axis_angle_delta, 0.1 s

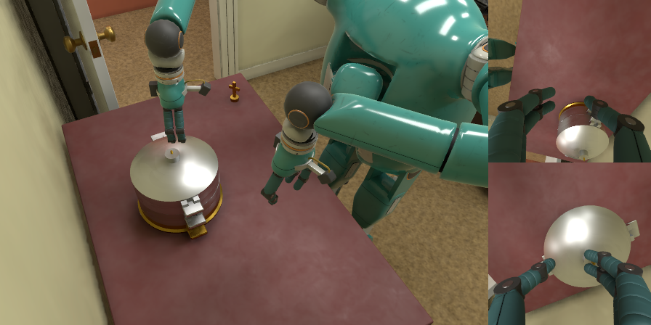R 526 -155 1010, 2 2 -100, 50 87 2, 43, tips 0 -30 145, 12 30 147, -12 29 146. L 441 142 1040, 2 -11 -99, 98 21 0, 43, tips 0 31 146, 12 -29 147, -12 -29 147. Base. Camera 772 508 1680, -36 -55 -75, -84 55 0

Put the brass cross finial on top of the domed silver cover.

right position: -4.3 -3.4 -1.3; rotation: -0.21 0.98 0.00 0.7; gripper: 4.3; thumb: 0.0 0.0 0.0; index: 0.0 0.1 0.0; middle: 0.0 0.0 0.0
left position: 0.0 0.0 0.0; rotation: 0.90 0.44 0.00 0.1; gripper: 4.3; thumb: 0.0 0.0 0.0; index: 0.0 0.0 0.0; middle: 0.0 0.0 0.0
base: 0.0 0.0 0.0
